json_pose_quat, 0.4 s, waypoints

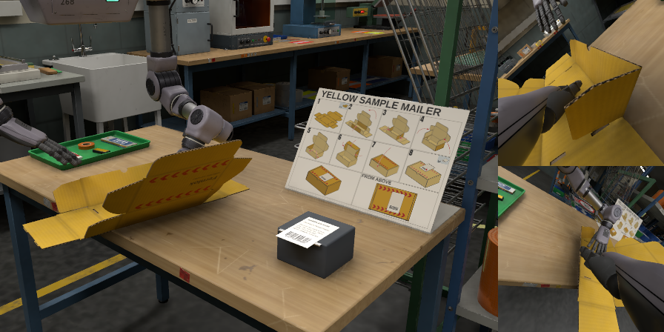R 180 -229 909, -1 -4 -100, 34 94 -4, 28, tips 56 103 74, 30 138 103, 5 153 102, -20 145 98, -44 122 85. L 310 91 795, 1 6 -100, 0 100 6, 30, tips 56 -104 74, 30 -143 98, 5 -155 100, -20 -144 99, -44 -122 86. Base. Camera 1436 -554 1342, -74 59 -33, 62 78 0
{"right": {"position": [0.180, -0.229, 0.909], "rotation": [0.003, -0.175, -0.984, 0.019], "gripper": 0.028, "thumb": [0.056, 0.103, 0.074], "index": [0.030, 0.138, 0.103], "middle": [0.005, 0.153, 0.102], "ring": [-0.020, 0.145, 0.098], "little": [-0.044, 0.122, 0.085]}, "left": {"position": [0.310, 0.091, 0.795], "rotation": [0.005, 0.002, 0.999, 0.032], "gripper": 0.030, "thumb": [0.056, -0.104, 0.074], "index": [0.030, -0.143, 0.098], "middle": [0.005, -0.155, 0.100], "ring": [-0.020, -0.144, 0.099], "little": [-0.044, -0.122, 0.086]}, "base": [0.000, 0.000, 0.000]}

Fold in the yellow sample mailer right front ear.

{"right": {"position": [0.150, -0.264, 0.843], "rotation": [0.013, -0.182, -0.981, 0.068], "thumb": [0.056, 0.104, 0.074], "index": [0.030, 0.143, 0.097], "little": [-0.044, 0.122, 0.086]}, "left": {"position": [0.308, 0.095, 0.788], "rotation": [0.001, 0.002, 0.998, 0.062], "gripper": 0.016, "index": [0.030, -0.142, 0.097], "middle": [0.005, -0.138, 0.115], "ring": [-0.020, -0.145, 0.098]}}
